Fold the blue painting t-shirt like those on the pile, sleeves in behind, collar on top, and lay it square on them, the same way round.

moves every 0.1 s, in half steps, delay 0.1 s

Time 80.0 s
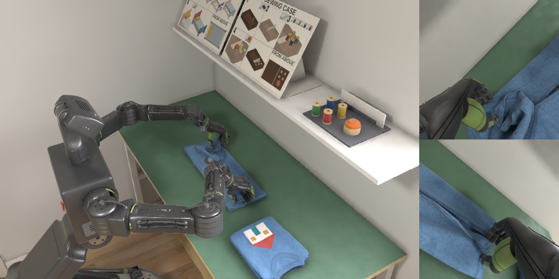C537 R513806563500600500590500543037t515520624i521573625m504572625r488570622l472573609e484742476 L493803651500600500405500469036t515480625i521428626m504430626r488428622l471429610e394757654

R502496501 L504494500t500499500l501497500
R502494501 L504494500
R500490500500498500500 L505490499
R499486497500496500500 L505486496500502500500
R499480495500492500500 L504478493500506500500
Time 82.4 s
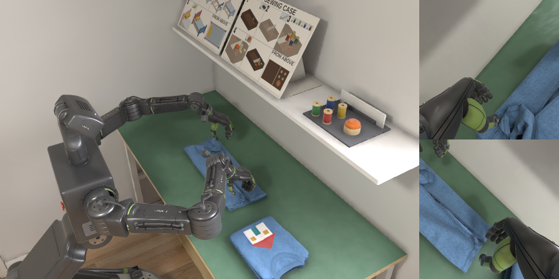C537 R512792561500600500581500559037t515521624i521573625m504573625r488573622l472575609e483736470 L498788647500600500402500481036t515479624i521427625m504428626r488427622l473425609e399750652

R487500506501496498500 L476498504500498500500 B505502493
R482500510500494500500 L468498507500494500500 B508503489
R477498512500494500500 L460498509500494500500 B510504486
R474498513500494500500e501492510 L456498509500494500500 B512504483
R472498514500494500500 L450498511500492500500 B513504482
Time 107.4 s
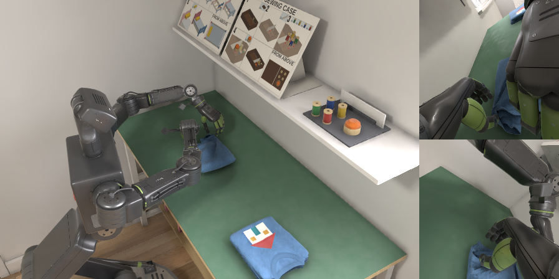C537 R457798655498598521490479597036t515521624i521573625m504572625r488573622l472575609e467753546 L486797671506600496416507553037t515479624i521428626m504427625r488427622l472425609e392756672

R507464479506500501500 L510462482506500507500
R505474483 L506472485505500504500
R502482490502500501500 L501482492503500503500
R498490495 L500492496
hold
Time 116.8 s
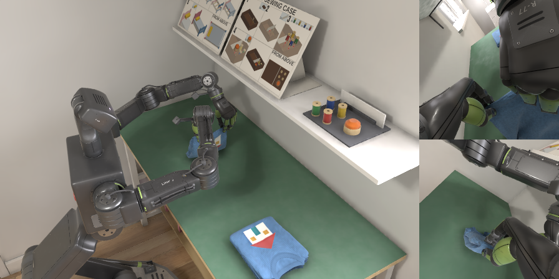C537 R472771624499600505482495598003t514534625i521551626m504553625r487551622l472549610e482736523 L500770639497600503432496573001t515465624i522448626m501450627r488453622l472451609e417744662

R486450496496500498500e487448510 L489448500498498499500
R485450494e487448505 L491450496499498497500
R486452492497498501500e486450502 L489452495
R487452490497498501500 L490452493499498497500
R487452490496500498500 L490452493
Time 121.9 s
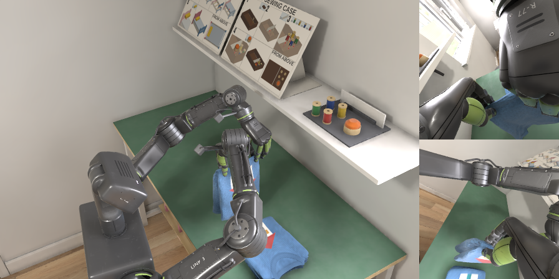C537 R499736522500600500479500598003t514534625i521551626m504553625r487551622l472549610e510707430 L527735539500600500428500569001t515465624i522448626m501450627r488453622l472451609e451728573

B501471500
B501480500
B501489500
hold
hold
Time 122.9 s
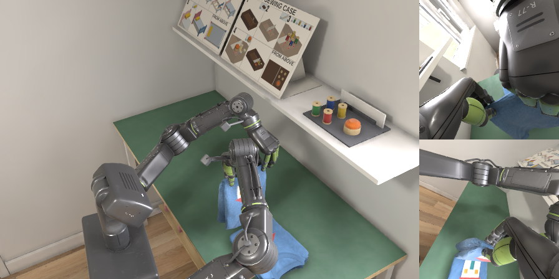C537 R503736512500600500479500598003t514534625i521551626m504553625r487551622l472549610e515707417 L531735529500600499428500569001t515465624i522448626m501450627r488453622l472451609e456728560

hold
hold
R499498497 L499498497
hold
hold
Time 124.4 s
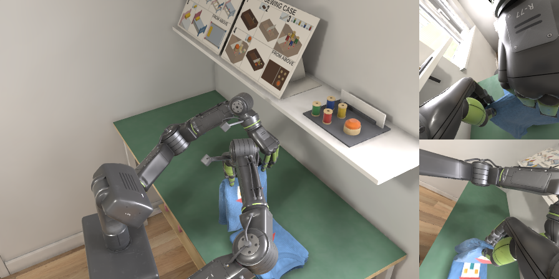C537 R504736512500600500479500598003t514534625i521551626m504553625r487551622l472549610e515707417 L531735528500600499428500569001t515465624i522448626m501450627r488453622l472451609e456728560

hold
hold
hold
hold
hold
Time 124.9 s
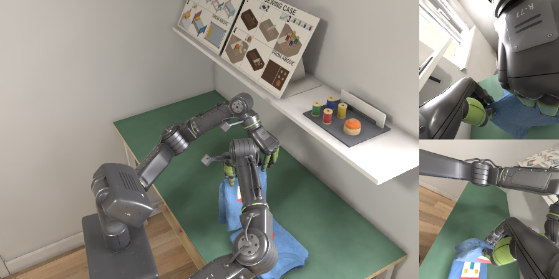C537 R504736512500600500479500598003t514534625i521551626m504553625r487551622l472549610e515707417 L531735528500600499428500569001t515465624i522448626m501450627r488453622l472451609e456728560

hold
hold
hold
R514498473 L516498474
R531498450 L532498453
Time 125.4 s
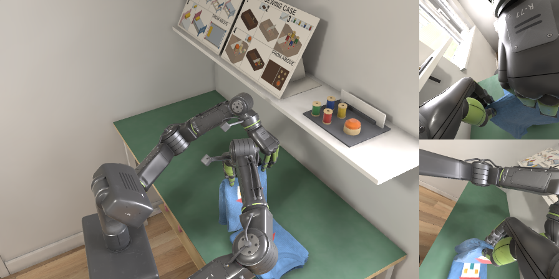C537 R504736512500600500479500598003t514534625i521551626m504553625r487551622l472549610e515707417 L531735528500600499428501569001t515465624i522448626m501450627r488453622l472451609e456728560

R540498439 L541500442
R539500441500498500500 L541500442
R536500444e514508454 L540500445
R535498446 L539500447
R535498446 L537498446
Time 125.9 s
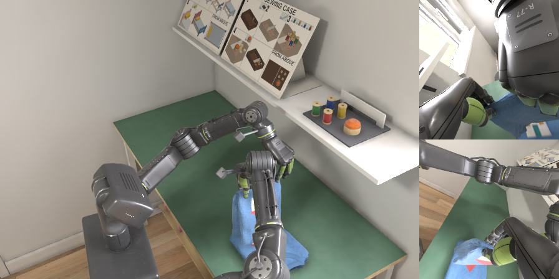C537 R515736497500600500478500597003t514534625i521551626m504553625r487551622l472549610e520710404 L542735513500600499428500569001t515465624i522448626m501450627r488453622l472451609e466726552

R536500444 L538500445501498498500
R536498444500498500500 L540500445
R536498444 L540500445
R538500445e504510458 L538498445e532484448
R535500446e501508459 L537500446e528482447
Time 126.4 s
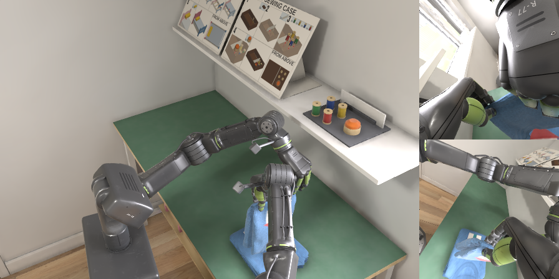C537 R525737482500600500477500597003t514534625i521551626m504553625r487551622l472549610e523714392 L553736499500600500427500569001t515465624i522448626m501450627r488453622l472451609e475724540

R534500447e502514461 L535500450
R533504451e502514466 L532504453
R528508456 L527508459
R522510460 L523512464
R517514466 L519514467500498500500
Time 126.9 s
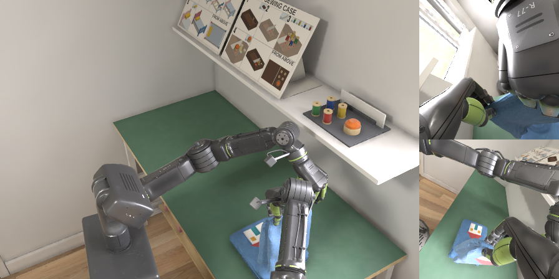C537 R535738469500600500477499597003t514534625i521551626m504553625r487551622l472549610e523717381 L562737486500600500427500569001t515465624i522448626m501450627r488453622l472451609e482721527

R516516470 L518516471
R514518473 L515518476
R512520479 L511520481
R506522487 L505522489
R501522494 L501524498
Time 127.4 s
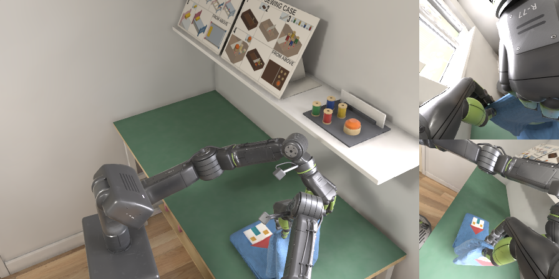C537 R539744462500600500477500597003t514534625i521551626m504553625r487551622l472549610e523722375 L567742478500600500427500568001t515465624i522448626m501450627r488453622l472451609e486722519

R496524505 L495526506
R491528511498498499500e503506503 L491528516
R487530518 L486528522499500497500
R482528525498500499500 L483530528
R480530530496502498500 L480530530499500497500
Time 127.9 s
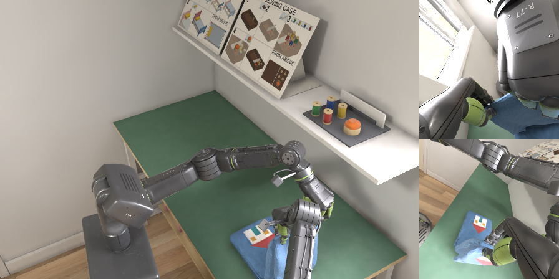C537 R538751464500600500475500597003t514534625i521551626m504553625r487551622l472549610e524725374 L566750480501600500427501568001t515465624i522448626m501450627r488453622l472451609e485728525

R479530532 L478530534497500497500
R478530534496500498500 L477530536
R478530534496500500500 L478530534496500498500
R478530534 L478530534496500498500
R476532533496500498500 L477530536497500497500e475526541
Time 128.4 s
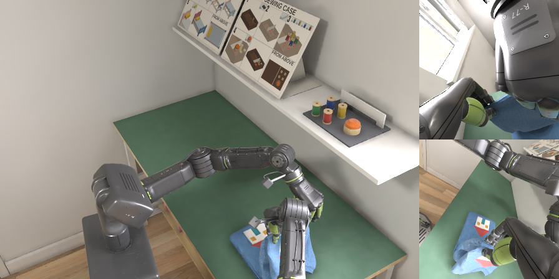C537 R533760472501600496476504597003t514534625i521551626m504553625r487550622l472549610e525727380 L561759489503600497427504568001t515465624i522448626m501450627r488453622l472451609e480735537

R476532535495500498500e503498532 L477532538497500497500e470524543
R475532537495502498500 L474532539497500497500
R474532539496502498500 L476532540495500496500
R474536539494500499500 L475534541495500496500
R476534540494500499500 L473534541495500496500
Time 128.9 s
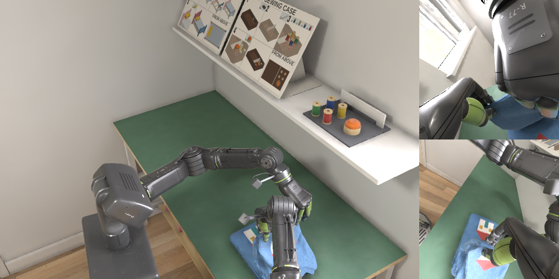C537 R527769482502600492476508597003t514534625i521551626m504553625r487550622l472549610e526727388 L555768498507600494427509568001t515465624i522448626m501450627r488453622l472451609e472743548

R474534539495500498500 L474532539497500497500
R474534539495500498500 L474532539497500497500
R475534537495502498500 L474532539495500496500
R475532537495502498500e495502546 L476532540495500496500
R476532535495500498500e493500545 L477532538495500496500
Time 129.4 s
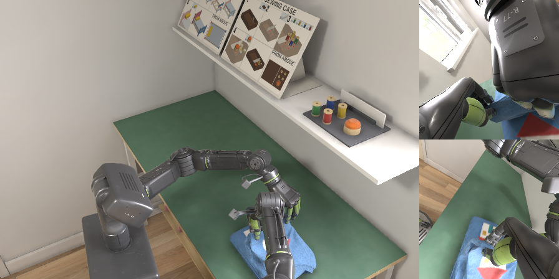C537 R521778492504599486476514596003t514534625i521551626m504553625r487550622l472549610e526729400 L549777508510599490428514568001t515465624i522448626m501450627r488453622l472451609e462751557

R476532535494500499500 L476530535496500494500
R476532535494500499500 L476530535496500494500
R476532535495500498500 L477530536495500496500e461518520
R476530533495502498500 L477530536495500496500e463512519
R480528530495502498500 L479526532495500496500e465516515
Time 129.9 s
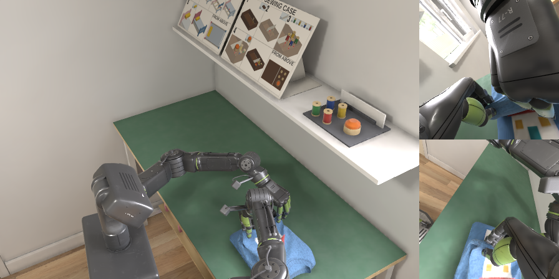C537 R516787502505598480476520595003t514534625i521551626m504553625r487550622l472549610e524731412 L544786518515598486428520567001t515465624i522448626m501450627r488453622l472451609e452757563

R481524527495500498500 L481524527495500496500
R486516518 L487514518
R489510510498500499500 L491508511
L494502504501500498500
hold
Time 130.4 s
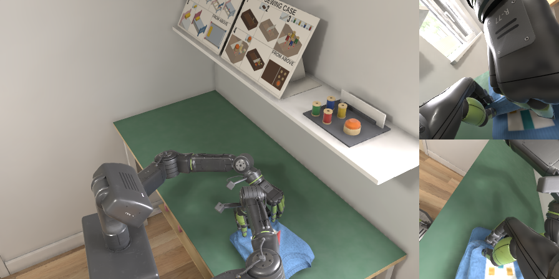C537 R512792507506597477476524594003t514534625i521551626m504553625r487550622l472549610e522732421 L540791523517597483429524566001t515465624i522448626m501450627r488453622l472451609e445760566

L497498501
hold
R496500500 L497498501
R493504506496500498500 L495502506499500497500
R488510512494500499500 L490506513495500496500
R486512518492502499500e487518529 L487510518494500495500
R486512518493502497500e487522529 L487510520494500493500
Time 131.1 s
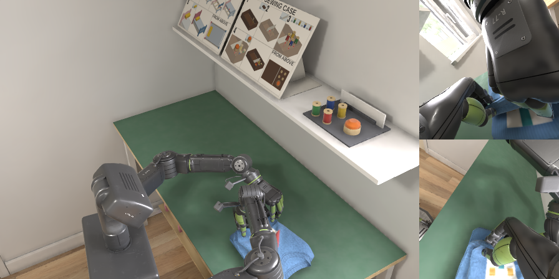C537 R511793508506596474476526594003t514534625i521551626m504553625r487550622l472549610e521733424 L539792525519596482430526566001t515465624i522448626m501450627r488453622l472451609e443762566

R485510515492500499500e485522533 L488510517496500494500
R485508513492500499500e484516530 L490508517496500494500
R487510514492500499500e483516528 L491508516496500494500
R487510514493500497500e482514529 L489508515494500493500
R485508513495500498500 L491506516494498493500
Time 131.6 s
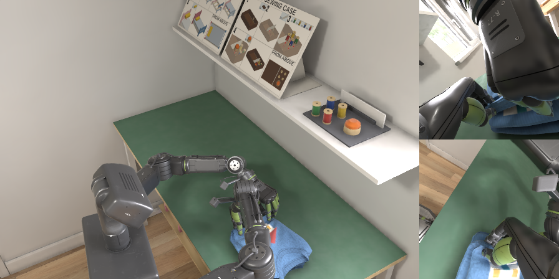C537 R509796513508594467477534591003t514534625i521551626m504553625r488550622l472549610e517738432 L537795529524594477431533565001t515465624i522448626m501450627r488453622l472451609e437765568

R486508511494502499500 L491506516496498494500
R489506510492502499500 L492504514495500496500
R489506510494500499500 L492506512497500497500m504514492
R490504507496500498500 L493506510499500497500
R492504503498500499500 L495504506499500497500
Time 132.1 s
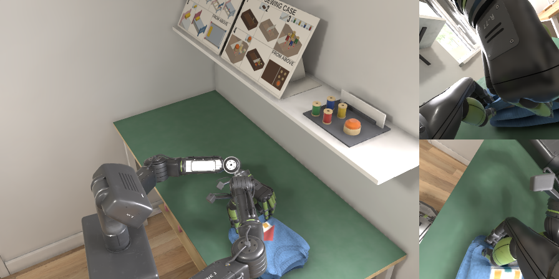C537 R507798516510592461478540589003t514533625i521551626m504553625r488550622l472549610e513739438 L535797532529592473433540563001t515465624i522447626m502450627r488453622l472451609e433767568

hold
hold
hold
R493500501t506539481 L496502505
R492498503t504530487i498486493m501496497r500500499l499505500 L495500506t503472488i498517493m502507495r499494501l499495501
Rt502508496i500504499m500509500r500510500l497515501 L495498506t501494497i499497499m501492498r499487501l498485501
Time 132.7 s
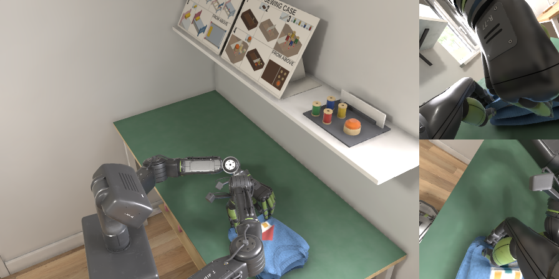C537 R507798516510591461478541589003t514533625i521551626m504553625r488550622l472549610e512739440 L535797533530591471434541562001t515465624i522447626m503449627r488453622l472451609e432768568

R493498501t502490499i501517500m500515500r500520500l500524500 L496498505t500512500i500483499m501484499r499479500l500478500
R495496502t503486500i503520500m500514500r501516499 L497496503t499516500i497480499m501482498r500480499
R495494502t502483501i502519499m500514500r501511498l502512499 L496494500t499518500i497481498m501485498r501487499
R497494501t500492501i501509500m500507501r500507499l501505499 L496494500t499508500i498492499m500492499r501493500l501494499
R497494501t500498501i500502500r500504500 L496494500t500502500i500499500m500498500
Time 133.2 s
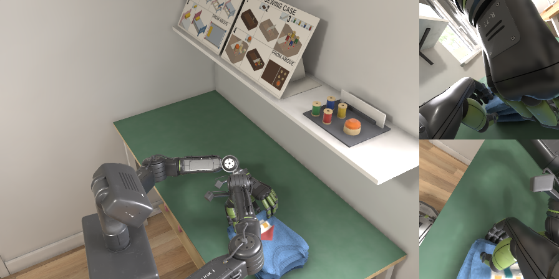C537 R506798518510591461478541589033t515522624i521571626m504570625r488570621l472573610e511739441 L534797534530591472433541562034t515478624i521428625m504430625r487430622l472428610e432767569

R497494501t500501500i499498500 L496494500t500498501r500499500
R497494501m500499500 L496494498
R495492502t500501500i500499500 L497490503t500499500i500501500
R494488504502500501500r500499500 L496486505502500501500
R490480507504500502500 L493480510503500503500
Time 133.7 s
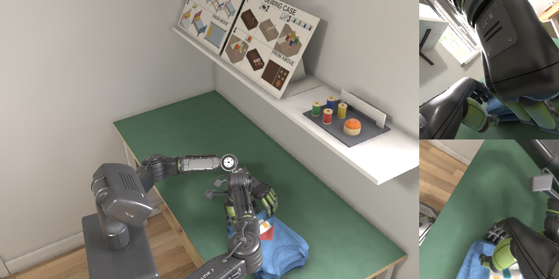C537 R505797519510591461478541589037t515521624i521573625m504573626r488574621l473575609e510739441 L533796535530591472434541563037t515479625i521427625m504427625r488427622l472425609e431767569

R487474510506500501500 L492474514505500504500
R484468511510502502500 L489468519506498507500
R483466510512504503500 L486466522508496508500
R482464505514510502500 L480466526508492508500
R481464503516514503500 L476466529508488508500e477468512
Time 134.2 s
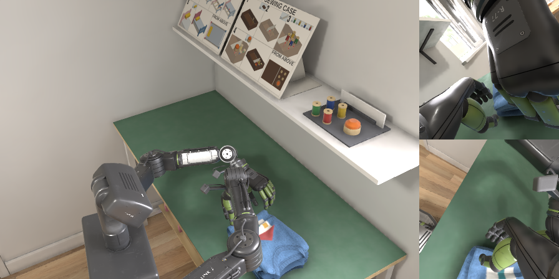C537 R502790522508594467479534592036t515521625i521573625m504573626r488573621l473575609e510736441 L531789540526594477431535563037t515479624i521427625m504427625r488427622l472425609e430762570

R481464498518518504500 L473466532508486508500
R480464496519520502500 L470466533507486510500
R479466493519520502500e516476470 L469468534507484510500
R478466495519520502500 L469468534507484510500
R483468494517518501500 L471470531507486510500
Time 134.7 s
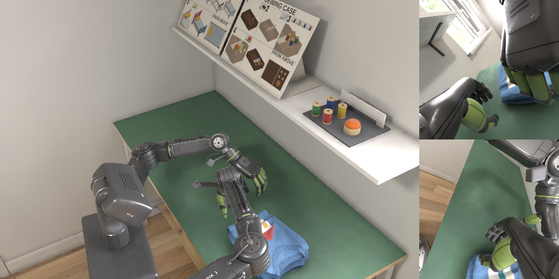C537 R496781523501598482494518598036t515521625i521573625m504573626r488573621l473575609e515731433 L523781550520597486420525555037t515479624i521427625m504427625r488427622l472425609e423754573

R485474495515516500500 L478474525506488507500
R488482497511510500500 L484480517504492506500
R493488497506506501500 L490488509503496503500
L496494505502498501500
R499496497 L498496499
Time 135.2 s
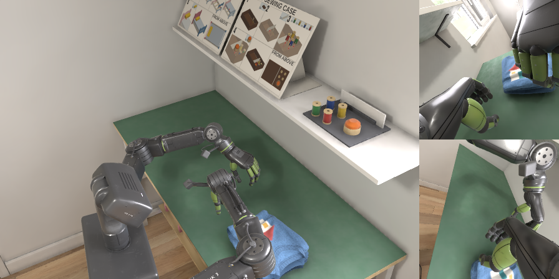C537 R493775523499600494507506600036t515521625i521573625m504573626r488573621l473575609e517727429 L518775557515598492414518548037t515479624i521427625m504427625r488427622l472425609e419751574

hold
hold
R510486467503510499500t500495500i500505500m500505500r500506500l500505500 L490490498500494500500t500506500i500494500m500493500r500493500l500494500
R522474440503518499500t500483500i500517500m500517500r500518500l500517499 L481482498500486500500t500518500i500482500m500482500r500485501l501485500
R528468427504520500500t500472500i500528500m500527500r500524501l499525495e521472433 L478476495502484501500t500529500i500472500m500472500r500473500l500477496
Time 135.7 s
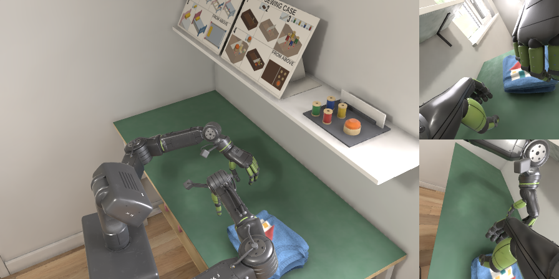C537 R495773519500600495512505599041t515519625i521575626m504575626r488576621l473578609e518726426 L516774557515598492412517545043t515482624i521424625m504424625r488424622l472421609e418750574

R526470428504520500500t500475499i500527499m500524501r500526500l499522493e516472435 L478478495501484503500t500527499i500477500m500474500r500477500l500480494
R527472429503520499500t500482497m500518499r500518500e512478438 L479480497501484503500m500483500r500484499l500486494
R527472431500520500500t500492498r500509499l500505497e511482437 L478480499501484503500i500494498r500491499
R527472431502520501500e507480435 L478480499499486502500
R525470430503520499500 L478480499499486502500i500497499
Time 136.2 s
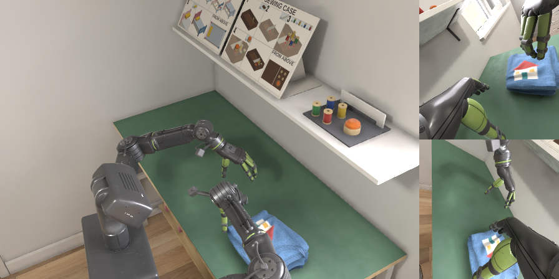C537 R502766500499600498531502595096t515488623i521604625m504606625r488606622l472603603e523719407 L511769557515599495406515531096t515512623i521397625m504394626r488395622l473397603e412747574

R526472428501520498500r500501500 L479480497502484501500l499498499
R527476431501518498500 L480480495502484501500
R528482432503518499500 L482482496501486503500
R531488431503520499500 L482486496501488503500
R531492431503520499500 L484488497501488503500
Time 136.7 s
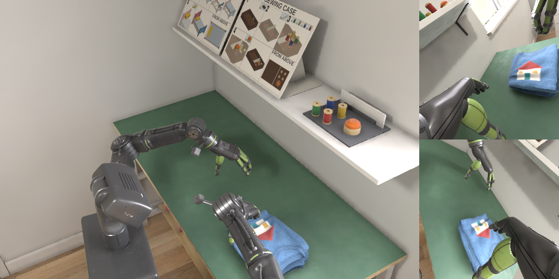C537 R510760481501600501548499588096t515487623i521604625m504606625r488607622l472602603e523716388 L506765557513599498403514518096t515512623i521394624m504394626r488393621l472395602e406745574

R530494432501518498500e490500434 L484488497499486502500
R530496432501518498500e485500434 L484488497499486502500
R531496431501518498500e485506436 L482490496502488501500
R531494431503518499500e483510435 L485490495502488501500
R531494431503518499500e480512436 L485488495499486502500
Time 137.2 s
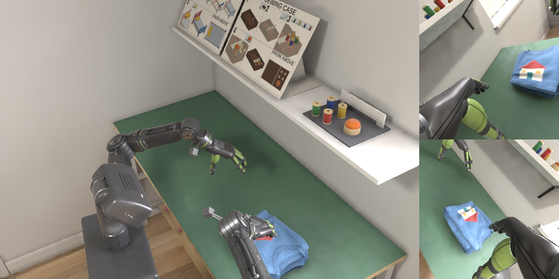C537 R519759463502600503563496578096t515488623i521604625m504606625r488607622l472602603e520717369 L501762557513599500401513506096t515512623i521394624m504394626r488393621l472395602e403744574

R531496431501518498500e478512437 L484490497499486502500
R530496432501518498500e475512443 L484490497501488503500
R530496432501520498500e473514442 L484488497501488503500
R531496431501520498500e471516443 L485488495499488502500
R533496431502518496500 L484490497499486502500
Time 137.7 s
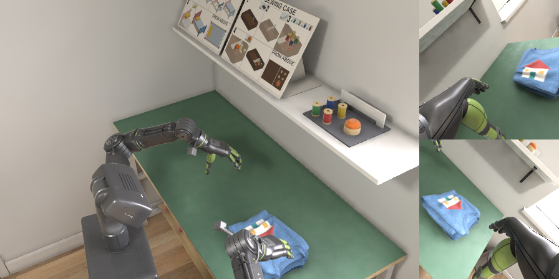C537 R528758445504600504576494565096t515488623i521604625m504606625r488607622l472602603e514721352 L497760556511599501401511493096t515512623i521394624m504394626r488393621l472395602e401743574

R532496433502518496500 L486488498501486503500
R527496440501518498500 L486490496501488503500
R524496447501514498500 L488492497500490500500
R516496463501510498500 L492494499500494500500
R510498478500506500500 L494496499499496502500
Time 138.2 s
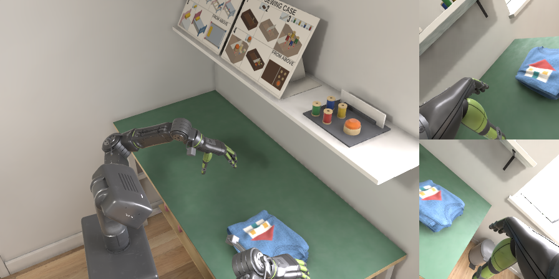C537 R535758429507600505584491553096t515488623i521604625m504606625r488607622l472602603e506726339 L494758556509600502402510482096t515512623i521394624m504394626r488393621l472395602e399742573

R505498489 L496498498
L498498499500500500500
hold
hold
L501498498
hold
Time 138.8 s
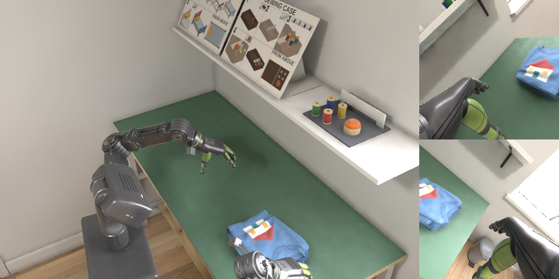C537 R536758427507600504585492551096t515488623i521604625m504606625r488607622l472602603e504727337 L493758556509600502402509481096t515512623i521394624m504394626r488393621l472395602e399742573

R500500500
hold
R500500500
hold
hold
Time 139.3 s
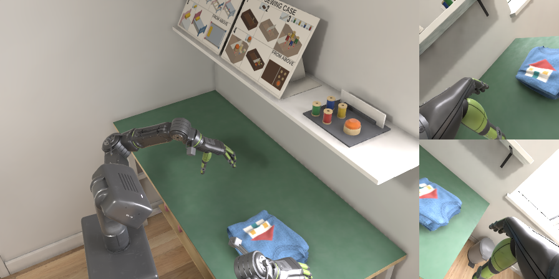C537 R536758427507600504585492552096t515488623i521604625m504606625r488607622l472602603e504727337 L493758556509600502402509481096t515512623i521394624m504394626r488393621l472395602e399742573

hold
hold
hold
hold
hold
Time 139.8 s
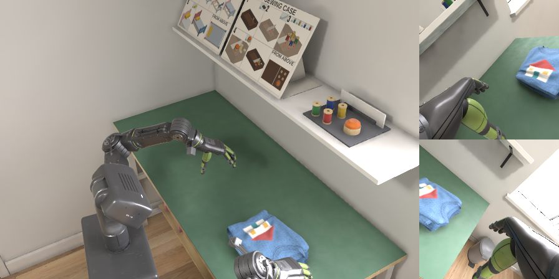C537 R536758427507600504585492551096t515488623i521604625m504606625r488607622l472602603e504727337 L493758556509600502402509481096t515512623i521394624m504394626r488393621l472395602e399742573

done
